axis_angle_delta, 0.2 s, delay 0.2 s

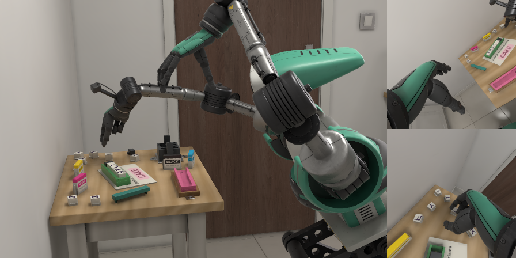R 737 -309 83, 35 8 -93, 23 -97 0, 20, tips 15 22 124, 15 71 126, 6 44 75, -10 40 66, -21 39 60. L 468 90 315, 0 0 -100, -100 0 0, 96, tips 15 12 123, 21 -106 124, 4 -106 125, -13 -107 122, -28 -104 102. Camera 508 1273 501, -4 -97 -24, -100 5 -3

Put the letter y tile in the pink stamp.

right position: 6.2 -0.9 -3.5; rotation: 0.03 -0.31 -0.95 15.8; thumb: 0.0 0.0 0.0; index: -0.1 0.0 0.0; middle: 0.0 0.0 0.0; ring: 0.0 0.0 0.0; little: 0.0 0.0 0.0
left position: 0.0 0.0 0.0; rotation: -0.95 0.11 -0.29 0.1
